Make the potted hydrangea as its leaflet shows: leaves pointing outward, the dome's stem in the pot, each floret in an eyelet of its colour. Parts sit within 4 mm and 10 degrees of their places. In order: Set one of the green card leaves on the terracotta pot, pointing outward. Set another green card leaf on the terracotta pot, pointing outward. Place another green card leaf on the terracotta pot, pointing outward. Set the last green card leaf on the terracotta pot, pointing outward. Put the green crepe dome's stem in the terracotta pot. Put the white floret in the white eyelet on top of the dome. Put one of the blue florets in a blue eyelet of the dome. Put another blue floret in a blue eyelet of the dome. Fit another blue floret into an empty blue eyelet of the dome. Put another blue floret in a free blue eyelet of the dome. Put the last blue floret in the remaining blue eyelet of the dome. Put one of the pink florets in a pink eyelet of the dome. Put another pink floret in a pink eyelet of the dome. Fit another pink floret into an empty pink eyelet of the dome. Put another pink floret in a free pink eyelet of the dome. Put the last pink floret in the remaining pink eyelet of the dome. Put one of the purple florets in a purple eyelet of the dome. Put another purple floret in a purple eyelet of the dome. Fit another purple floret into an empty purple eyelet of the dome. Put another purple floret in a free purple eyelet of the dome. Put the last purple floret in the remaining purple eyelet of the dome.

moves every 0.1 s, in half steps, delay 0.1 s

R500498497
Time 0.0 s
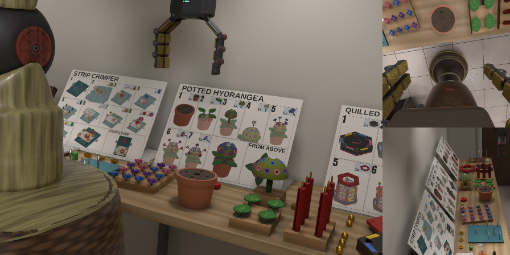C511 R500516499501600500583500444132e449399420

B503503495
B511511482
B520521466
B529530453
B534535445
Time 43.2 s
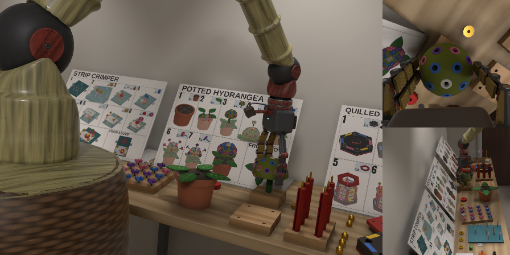C511 R562582533500600500518500402097e501441485

hold
hold
hold
hold
hold
R498484497
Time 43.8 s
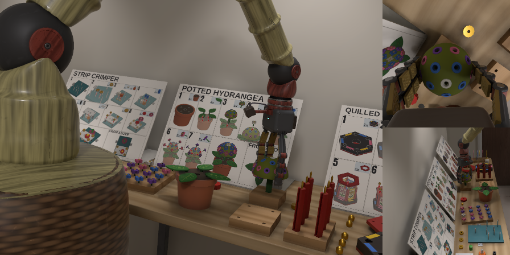C511 R562582533500600500518500402090e501441485

R498468497
R499452498
R492448496
R467444489
R443442483
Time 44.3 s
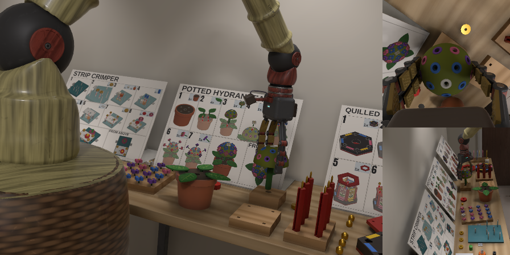C511 R560573533500600500518500402090e498436482

R423446480
R412456475498498501500
R408468473
R407474474
R406478473
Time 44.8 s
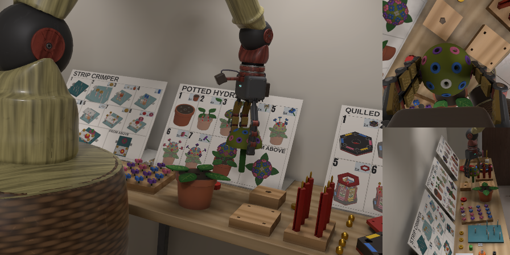C511 R538561527501600500519500402090e483422475

R406482473
R406488473500498503500
R412496475
R440510482
R469520488
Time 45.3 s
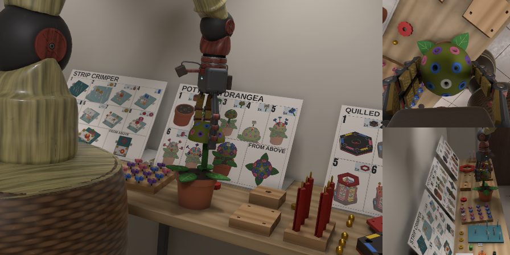C511 R514559521500600500520500402090e468413468

R488516494
R498506497
hold
hold
hold
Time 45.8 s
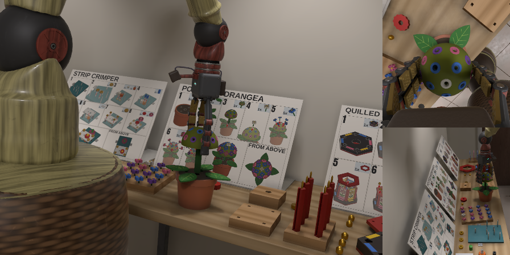C511 R512562520500600499520500402090e467413469

hold
hold
R500502497
R500508497
R499510498
R499510498
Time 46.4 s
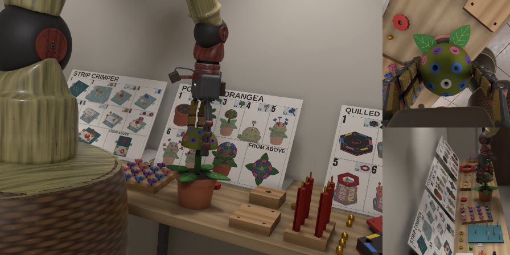C511 R512563520499600499520500402090e468414469

R499514496
R499516496
R500518497
R500516497
R498510497
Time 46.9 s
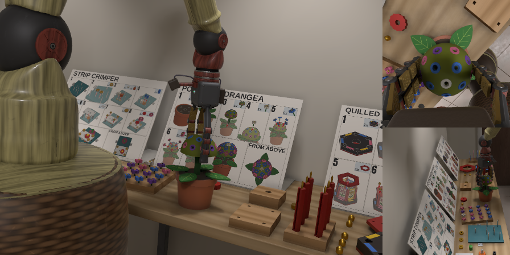C511 R512568520499600500520500402090e470416472

hold
hold
R500496497
hold
R500496497500500500514
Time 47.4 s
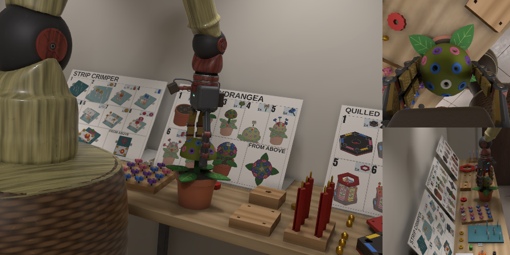C511 R512569520500600500520500402090e470417472

hold
hold
hold
hold
hold
hold
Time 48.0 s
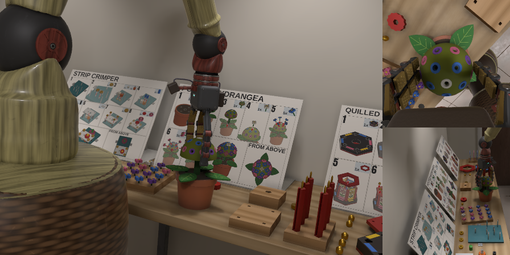C511 R512569520499600499520500402104e470417472

hold
R500494497
R500480497
R500464497
R500450497
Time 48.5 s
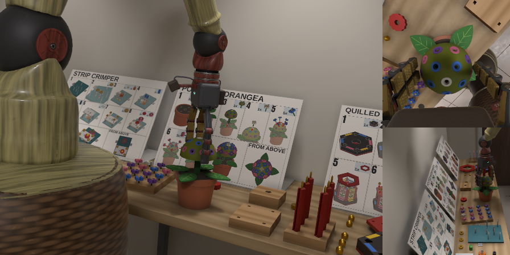C511 R512567520500600499520500402104e470416472

R499442498501500502460
R494436509501504502460
R485438523500510500460
R469462552499516498500
R455488580500520500500
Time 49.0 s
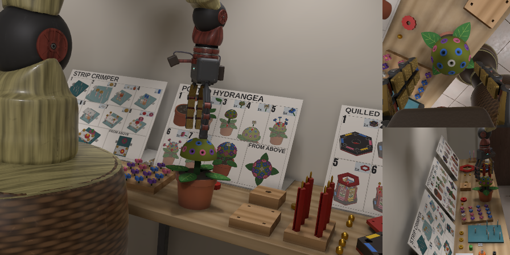C511 R509552524500600500515500401103e463410466

R449514592498522501460
R449526592501522502460
R448536588503522500460
R450540584503522500460
R450546584503522500466
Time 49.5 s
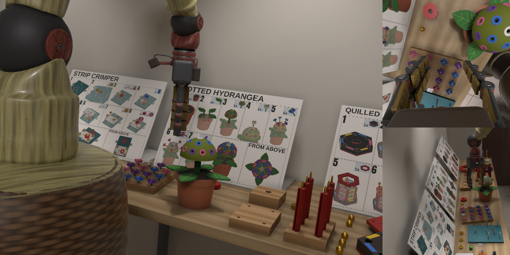C511 R496558549500600499495499400062e461415480

R453550584503522500500
R453554581503522500500
R453558579503520500500
R458560571503520500500
R465558560503518500500
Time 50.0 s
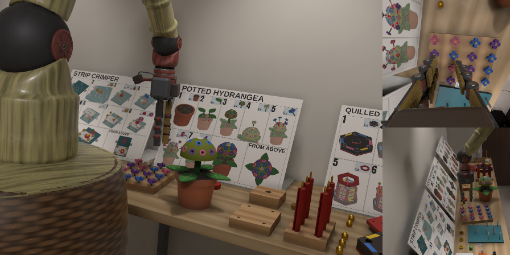C511 R483573571500600499475499403033e459428499

R477548539503514500500
R488536521503510500500
R495518506503506500500
hold
hold
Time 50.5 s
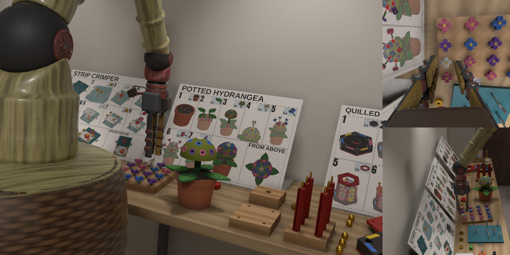C511 R478583579500600499466499406033e458438510

hold
hold
R497510500
R496524498502498499500
R496528498
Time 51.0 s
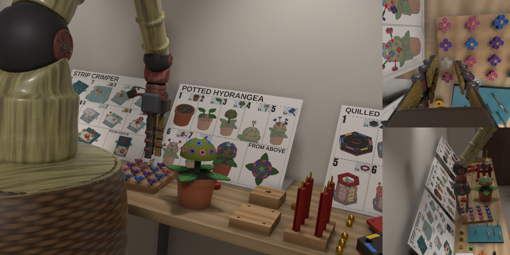C511 R478585580500600500466500406033e458438510

R498522497
R499512496
hold
Re505504516
R500494497500500500488
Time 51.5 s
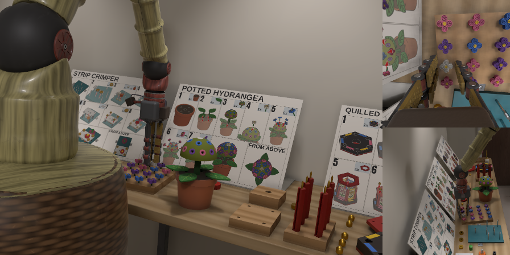C511 R478590579500600500467500406033e458441512

hold
hold
hold
hold
hold
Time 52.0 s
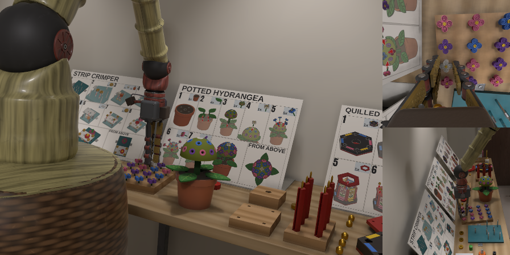C511 R478589579500600500467500406023e458441512

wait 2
R499480498
R500462497
R505444489
R511436475500498500500
R526426454500496500500
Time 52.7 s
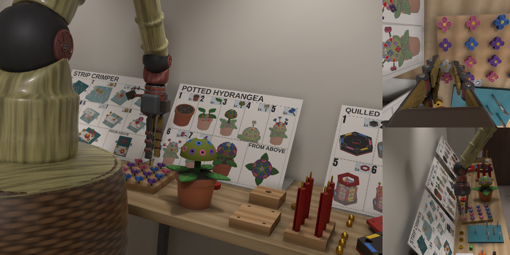C511 R478581578500600500467500406023e458434507

R536422434
R544422421498496501500
R545424415497496500500
R548428413499496498500
R548432410497496500500
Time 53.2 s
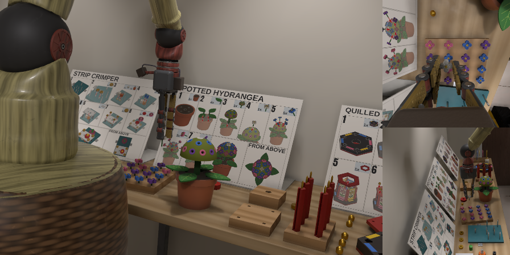C511 R488563562500600501470501405023e459421491

R550436409497496500500
R550440409497496500500
R550442406497496500500
R552446405497496500500
R550456406497496500500
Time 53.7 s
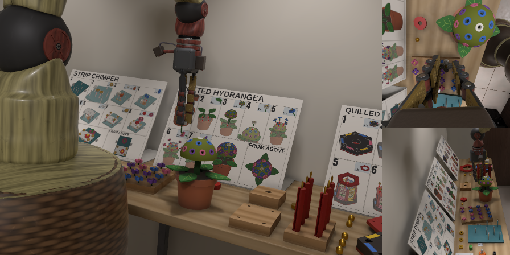C511 R503546535501600500474500404023e458408466

R546470414
R532496442499498498500
R516518471
R505518489
hold
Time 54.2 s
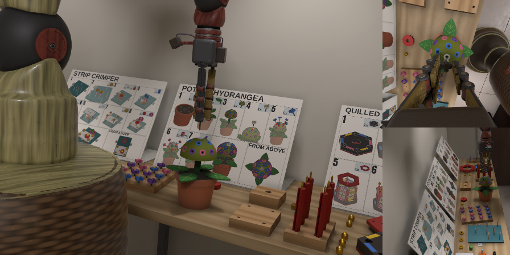C511 R511543520501600500476501403023e459406460

hold
hold
hold
hold
R502504496
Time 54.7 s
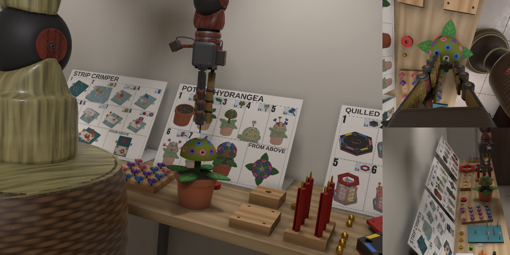C511 R511544520501600500476500403023e459406460

R502510496
R502516496500498500500
R502518496
R501518494
R499518496
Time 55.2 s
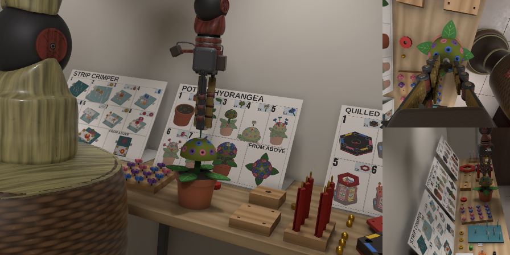C511 R512548520501600499476500403023e461407462

R499518496
R499516498
R500508497
hold
hold
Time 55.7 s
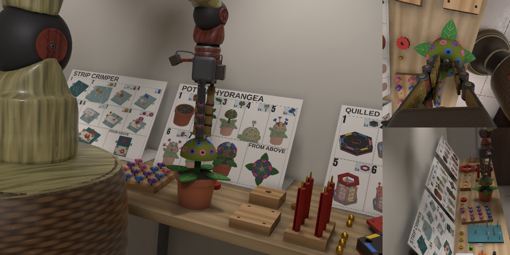C511 R512553520501600499476500403023e463409464

hold
hold
R499498498502500499506
hold
hold
hold
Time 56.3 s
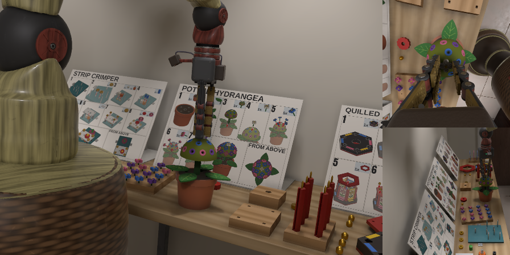C511 R512553520502600500476500403023e463409464

hold
hold
R500494497500500500504
R499482498
R494470502500502500500
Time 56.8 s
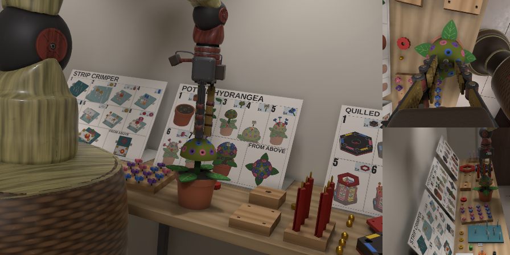C511 R512552520502600500476500403033e462409464

R477476522
R459494545501504502500
R449522559501506502500
R447544563500506500500
R448558561500506500500
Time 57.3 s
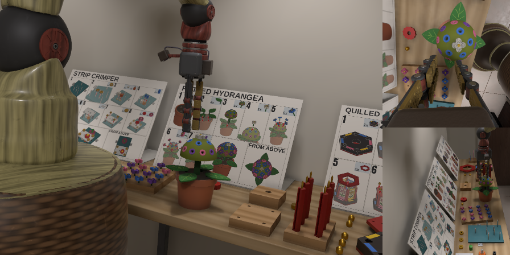C511 R501554532502600499472500404033e460411470

R449564555501506502500
R452570550502506503500e512540573
R456574545504506502500e512546573
R466576538503506500500e511548569
R473574524e512550561
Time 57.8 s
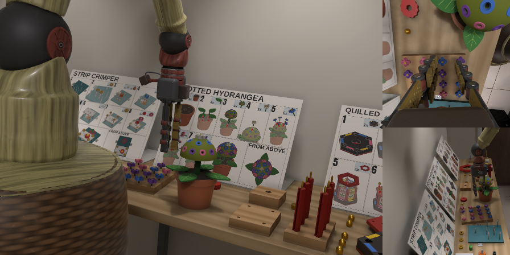C511 R490571545501600499468500405033e461418485

R485556513503504500500e512542543
R494538502e511530529
R499516498e507518517
Re504510509
hold
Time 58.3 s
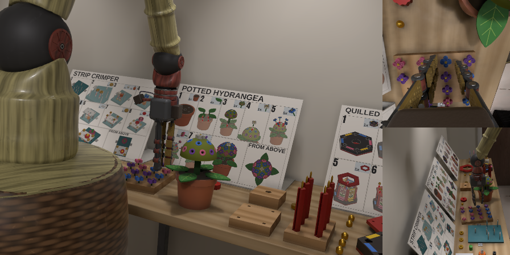C511 R487583548500600500466500406033e463427495

hold
R500512500
R500526500500498500500
R499530498
R499522498
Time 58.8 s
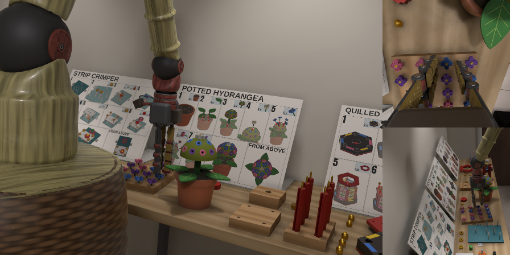C511 R487587549500600500466500406033e464429496

R499512496
hold
hold
R498496497501500502488
hold
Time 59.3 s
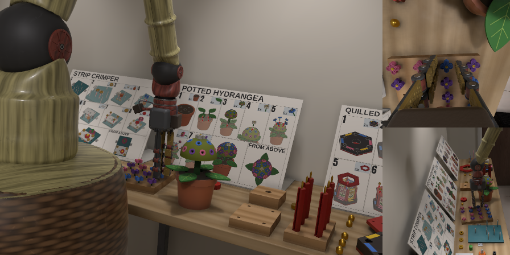C511 R487590549500600500467500406033e464431498

R500496497500500500500
hold
hold
hold
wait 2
R500480497
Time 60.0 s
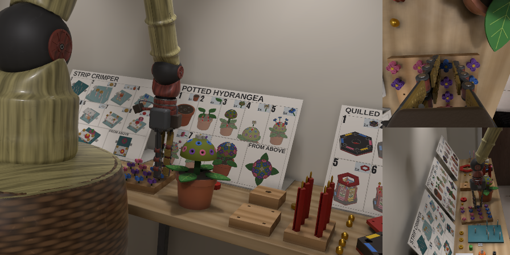C511 R487590549500600500466500406023e465431498

R500462497
R501444494506506501500
R503432488511512502500
R513414473520518503500
R520404456525524504500
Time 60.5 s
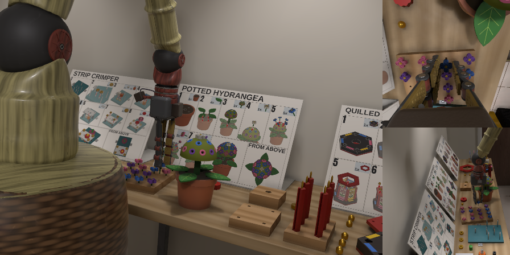C511 R487579548499600504462504407023e462424490

R525404439525526504500
R531412428525528504500
R535424420526528506500
R541432413526526506500
R544442408525526504500
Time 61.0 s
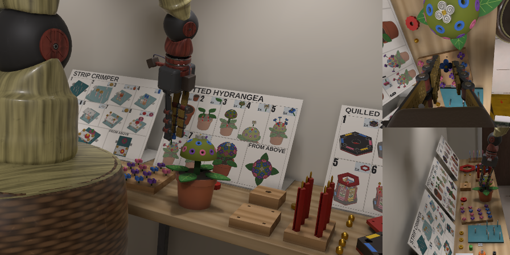C511 R495556531500596529441523423023e455408459

R547452406525528504500
R547468409522526503500
R545482420520522503500
R533506454514516502500
R519524489507510502500
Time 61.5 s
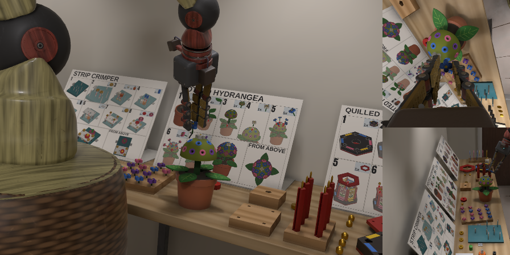C511 R507545507506586550424537446023e443408437

R507520502
R501506502
hold
hold
hold
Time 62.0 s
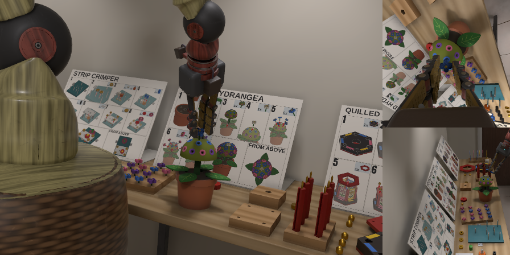C511 R510549506507585552422537450023e445411437

hold
R500504503500502497500
R500510507
R499514508
R501516509
